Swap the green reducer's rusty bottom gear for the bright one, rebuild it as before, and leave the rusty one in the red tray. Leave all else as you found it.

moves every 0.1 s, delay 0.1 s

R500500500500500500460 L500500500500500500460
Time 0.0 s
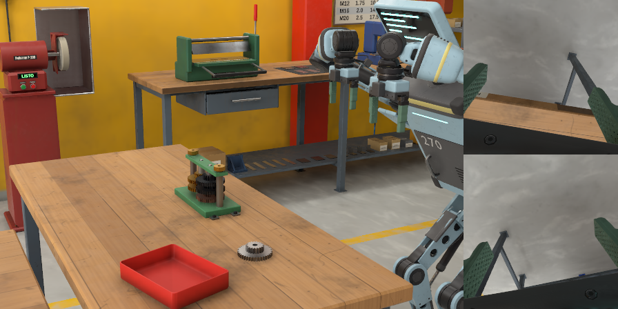C516 R593614787500600500539500408110e589581861 L601605673499600500539500408110e671575650

R498501494500500500460 L500502505500500500460
R496503485500500500460 L500505512500500499460
R492506473500500500466 L499510522500500499461
R489508462 L499515532
R487509456e491497461 L499517539
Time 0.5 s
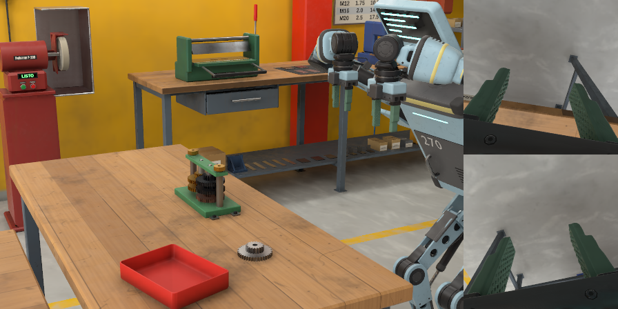C516 R590616779500600500540500408055e586580855 L601608680500600500539500408058e670575651

R487509454e493497459 L499518542
R488508458e495499461 L499518543
R490508465e497501468 L499517541
R492506474e499501477 L499515536
R495503483499501500500 L499512530
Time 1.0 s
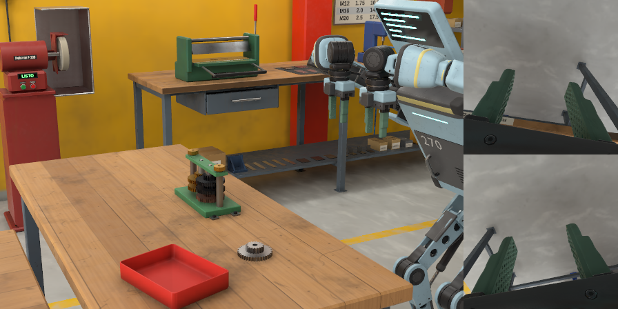C516 R584620757500600501540501408055e583579834 L601617702500600500539500408055e662575656

R497501491 L499509521e492496509
L500506513e495497506
L500502507
L500501502
hold
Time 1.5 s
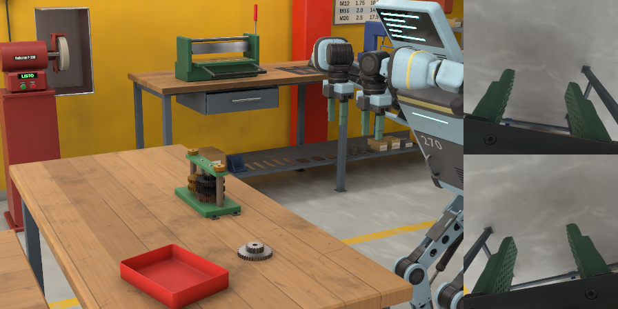C516 R583621753500600500539500408055e582580829 L601621711500600500539500408055e658574660

L500500500
hold
B502500500
B509499500
B517498501
R497502499500500500500 B526496502
B535495502
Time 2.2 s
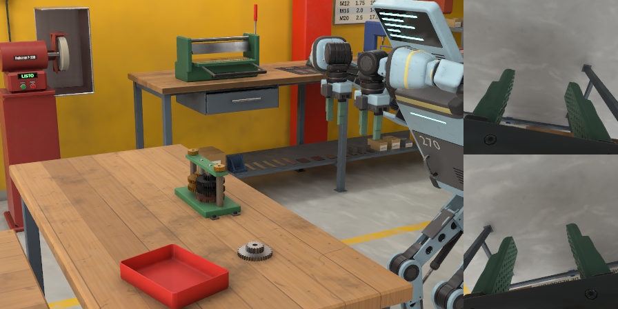C516 R580621752500600500539500408055e579579828 L598621710500600500539500408055e655574659

B542494502
B548494503
B554493503
B559493503
B563492503
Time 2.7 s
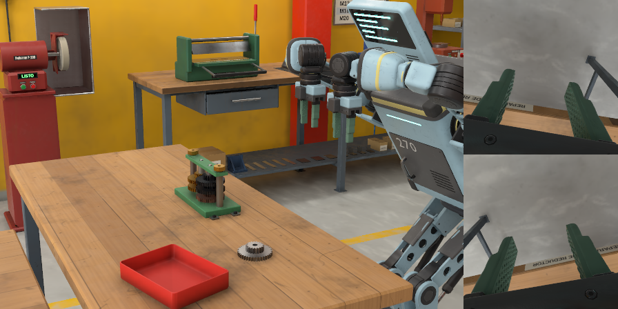C516 R556621745500600500540500408055e555580821 L575621703500600500540500408055e633574652

B566491504
R500500500 B568491504
B568491504
B567491504
B566492504
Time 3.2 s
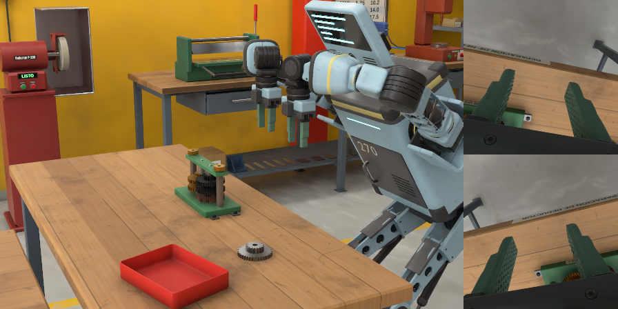C516 R521621733500600500541500409055e519580809 L540621691500600500541500409055e599574641

B564492503
B560492503
L500500500 B555493503
B550494503
B543494502
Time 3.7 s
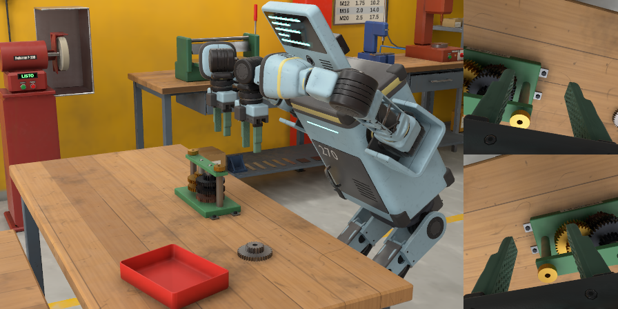C516 R488621721500600500542500409055e486580797 L508621679500600500542500409055e567574630

B536495502
B529496502
B521497501
B512498501
hold
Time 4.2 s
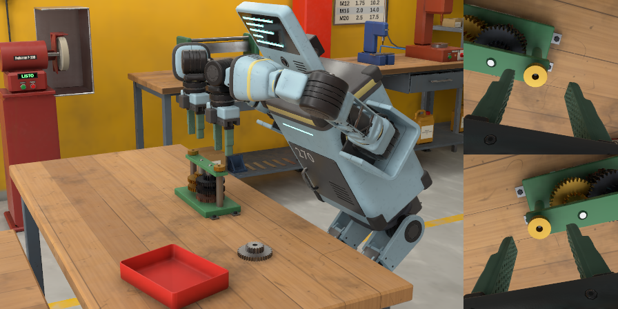C516 R470621714500600500543500410055e467580790 L490621673500600500543500410055e550574624

hold
hold
hold
hold
R498505500500508500487 L498505500500506500486
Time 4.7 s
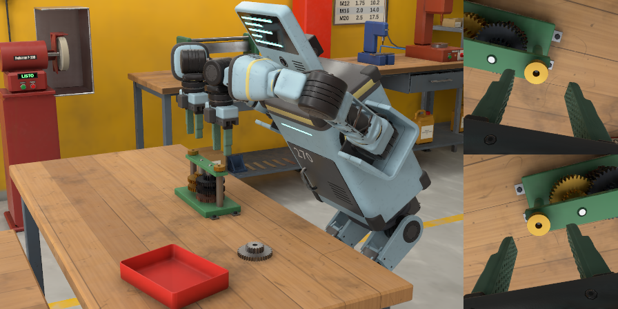C516 R470621714500600500543500410055e466580790 L490621672500600500543500410055e550574624

R498511501500515500500 L497510501500512500500
R497517501500518500500 L496515501500514500500
R496519500500519500500 L495518500500514500500
R497519500500518500500 L497517500500513500500
R499517500500518500500 L499515500500513500500
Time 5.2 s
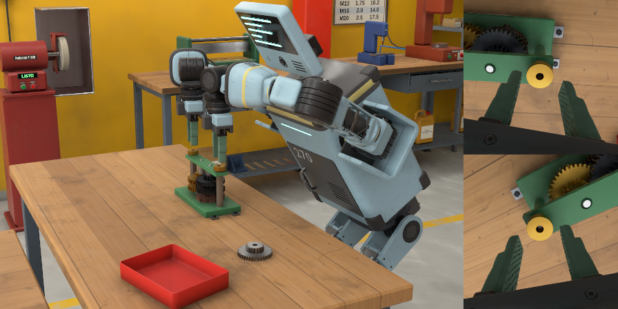C516 R469628714500600500519500402042e465581791 L488627672500600500525500403041e547579623

R500514500500518500500e500500502 L500512500500514500500
R500511500500518500500 L500510500500514500500
R500507500500518500500 L500507500500513500500e499503499
R500504500500521500500 L500504500500512500500e500501499
R500502500500533500500 L500502500500508500500
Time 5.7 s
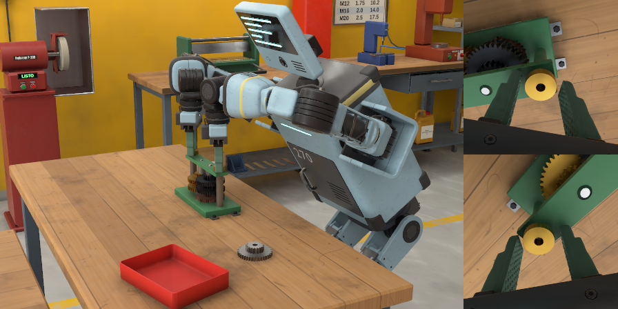C516 R468635714500600500484500401042e465582791 L488633672500600500499500400041e546583622

R500501500499545500500 L500501500
R500500500499551500500e506488501
R500499500500553500500
R500499500500554500500
R500500500500553500500e506488500
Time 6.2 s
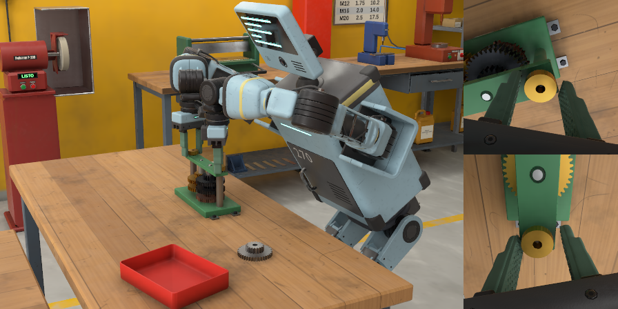C516 R468635714500600500417500445042e467577791 L488634673500600500492500400041e546583622

R500500500500553499500
R500499500499553500500e508486499
R500500500499553500500
R500500500500553500500
R500500500500552499500
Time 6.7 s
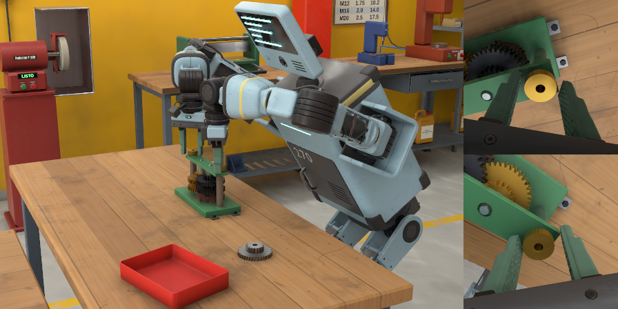C516 R468635714500600500409500541042e471571791 L488634673500600500492500400041e546583622

R500500500500551500500e505493499
R500500500500550500500
R500500499500550500500e501499499
R500499500500551500500
R500500500500551499500e499501501
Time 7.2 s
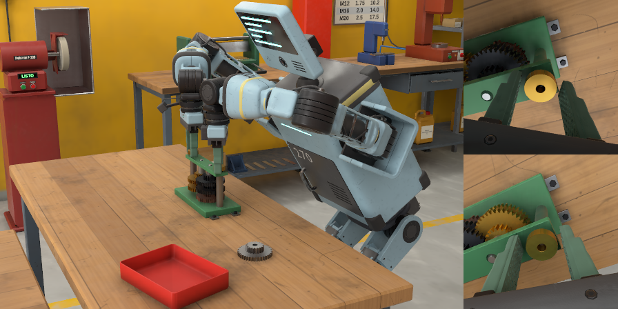C516 R468635714500600500483500599042e473567790 L488634673500600500492500400041e546583622

R500500500500550500500e499501501
R500501500500550500500e498503501
R500500500500551500500
R500500500500552499500
R500499500500539500500
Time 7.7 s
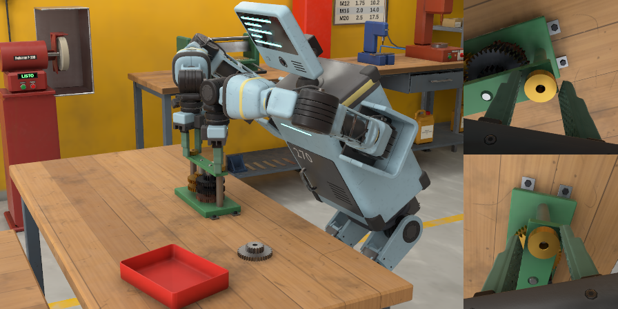C516 R468635714500600500571500570042e474567790 L488634673500600500492500400041e546583622

R500500500500518500500
R500500500
R500500500500500500460 L500500500500500500460
R500500500500499500460 L500500500
R499500500499499500464
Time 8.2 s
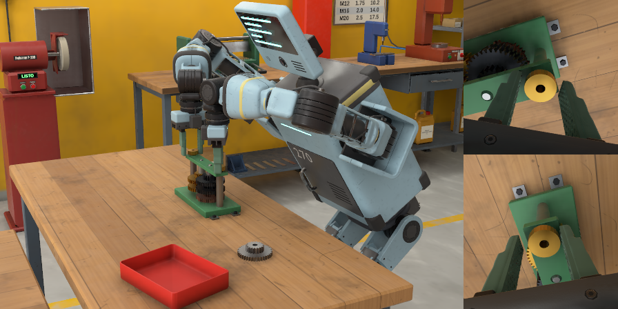C516 R469635714500600501591499540036e476564789 L488634673500600500492500400041e546583622

R497500499
hold
R497500499500500501500
hold
R497500499500486501500e491512502 L499500499500486500500
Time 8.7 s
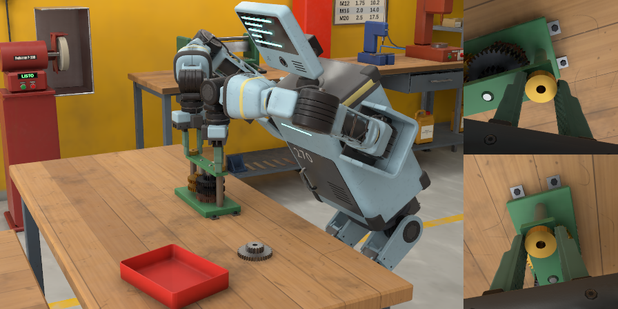C516 R469635715501600500591499541031e476564790 L488634673500600500492500400031e546583622

R498500499500464501500e477534505 L499500499500464500500
R497500499500450500500e476538505 L499500499500450500500
R497500499499446500500 L499500500500446500500
R497500499499445500500 L499500500499445500500e503486506
R497500499500445500500 L499500500499446500500
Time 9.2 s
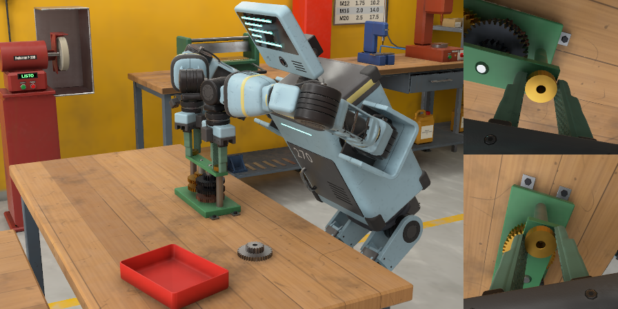C516 R469635714500600501547499588031e468577791 L488634673500600500555500416031e547580623

R497500499499445500500 L499500500499446500500e503486507
R497500499499446500500 L499500500499446500500
R497500499499445501500 L498500500499445500500e503486508
R497500499499445501500 L498500500500446499500
R497500499499446501500 L498500500500447499500e503485510
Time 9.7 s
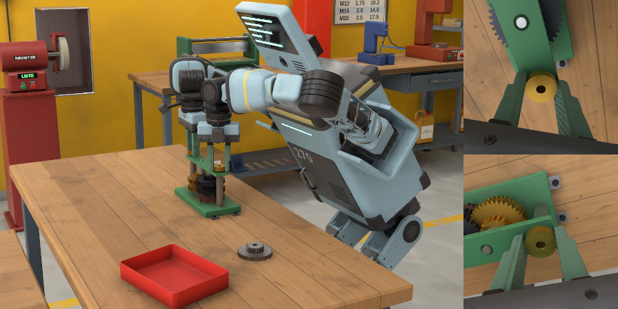C516 R469635714500600501450500586031e464584791 L488634672500600500600500504031e549573626

R497500499499447500500e499503500 L498500500499448500500
R497500499499447500500 L498500500499448500500
R497500499499448500500 L497500500499448500500
R497500499499448500500e497507500 L497500500499448500500e500495504
R497500499499448500500 L497500500499449500500e499502498
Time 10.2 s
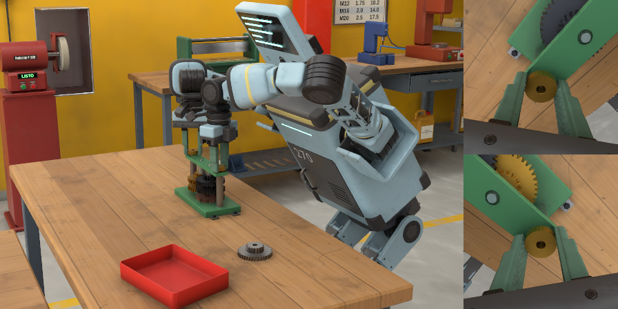C516 R469635714500600501400500505031e463588791 L488634673500600500552500586031e551565631

R497500499499448500500 L497500500499449501500
R497500499500448500500 L497500499499448501500e500498502
R497500499500448500500 L497500499499448500500
R497500499500448500500 L497500499499448500500e499500501
R497500499500448500500 L497500499499449500500e499501500
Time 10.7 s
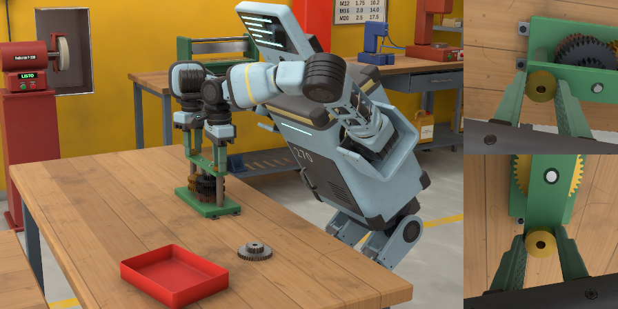C516 R469635714500600500440500420031e462592790 L488634673500600501458500591031e551564631

R497500499500448500500 L497500499499449500500e499500501
R497500499500448500500 L497499499498448500500e499500501
R497500499500448500500 L497499498498449499500e499499502
R497500499499447500500 L498499498499449499500e499500501
R497500499499447500500 L498499498499447500500
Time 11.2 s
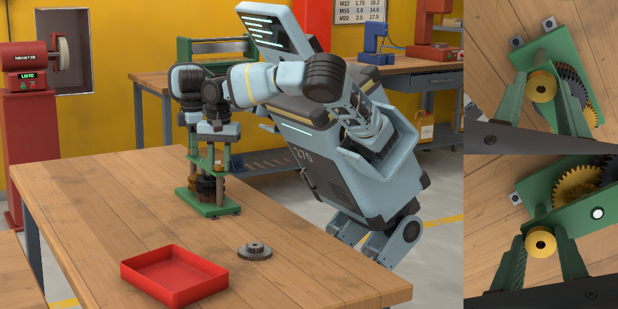C516 R469635714500600500522500403031e460596789 L488634673500600501403500526031e551565631

R497500499499449500500e499505500 L498499498499449499500
R497500499499466500500 L498499498499467499500
R497500499499487500500 L498499498499487500500
hold
hold
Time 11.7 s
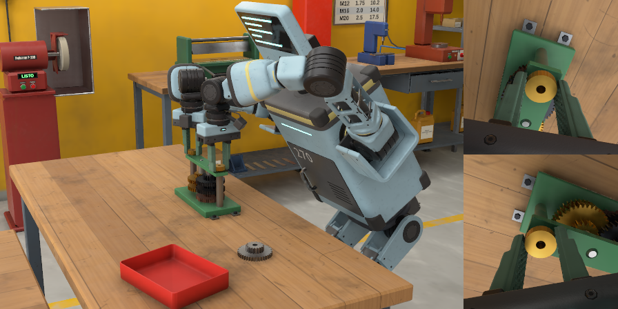C516 R469635714500600500585500448031e460598788 L488633673500600500414500450031e552562633

R497500499499499500511 L498499498500500500511
hold
L499500499
hold
hold
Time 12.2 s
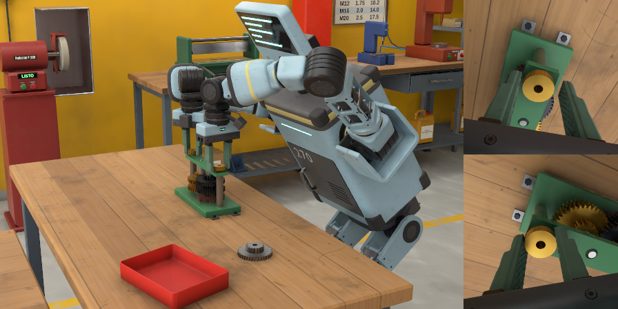C516 R469635714500600500586500449031e460598788 L488633672500600501414500449042e552562633

hold
R500500500500503500500 L500500500499503500500e498505497
R501500500500521500500e503486504 L501500501500521500500e493522484
R500500500500541500500 L501500501501542499500e489539473
R500499500500551500500 L500501499500551500500
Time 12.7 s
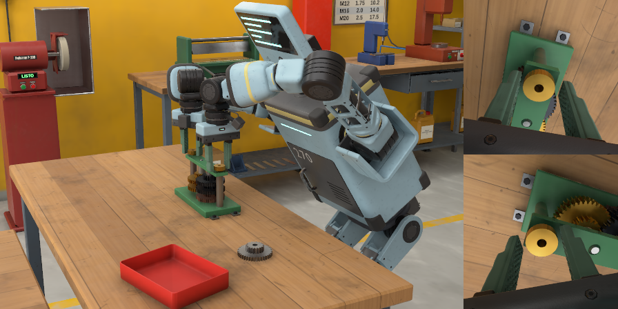C516 R468635714500600500578500438042e460596789 L488633673500600500408500461042e551566630

R500500500500554500500e502492502 L499501499500553500500
R500500501500554500500 L500500500500554500500
R500500500500554500500e503490502 L500500500501554500500
R500500499500554500500 L500500500501554500500
R500499500500554500500 L500500500500554500500
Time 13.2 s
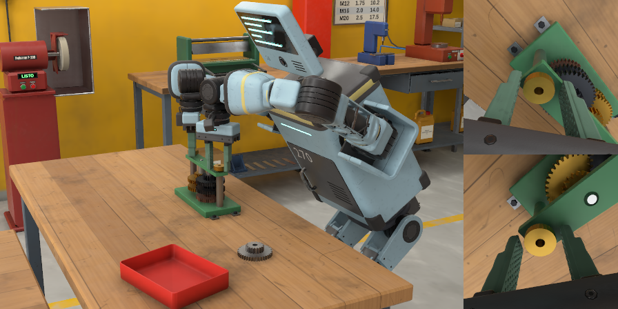C516 R468635714500600500490500401042e462591790 L488633673500600500418500557042e547578624

R500500500499554500500e503490503 L500500500500554500500
R500500500499553500500 L500500500501553500500
R500500500500552500500 L500500500501552500500
R500500500500552499500 L500501500500552500500e499504499
R500500500500552500500 L500500501500552500500
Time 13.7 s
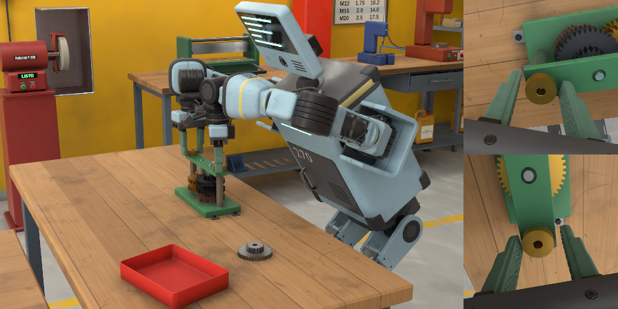C516 R468635714500600500410500456042e464586791 L488633672500600500505500600042e545585621

R500500500500553500500 L500499501501553500500
R500500500500554500500 L500500500501554500500e498510497
R500500500500554500500 L500501499500554500500
R500500500500554500500 L500500500500554500500
R500499500500554500500 L500501501501554500500e496508500
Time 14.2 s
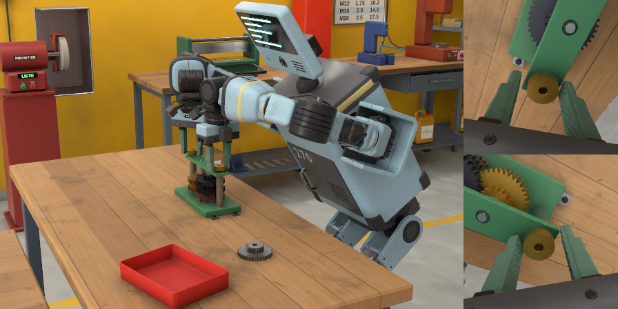C516 R468635714500600500415500553042e465581791 L488633672500600500587500549042e544589621

R500500500500554500500 L500500500501554500500
R500500500500554500500 L500500500500554500500
R500500500499553500500e507487500 L500500500500553500500
R500500500499553500500 L500500500500554500500e498505500
R500500500500554500500 L500500500501554500500
